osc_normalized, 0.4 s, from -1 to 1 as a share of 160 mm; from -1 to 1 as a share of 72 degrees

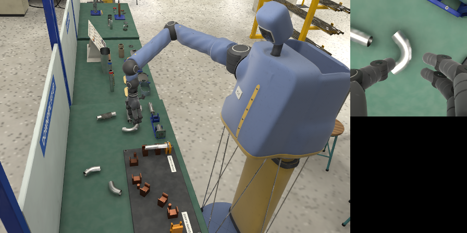R 591 -484 108, -1 3 -100, -29 96 3, 46, tips 0 -35 176, 15 34 178, -15 33 177. Base. Camera 838 942 1240, -28 -75 -60, -95 29 8

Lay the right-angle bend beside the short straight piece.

[0.010, -0.021, -0.077, -0.005, -0.002, 0.002, 0.40, 0.000, 0.000, 0.000, 0.000, 0.000, 0.000, 0.000, 0.000, 0.000, 0.000, 0.000, 0.000]
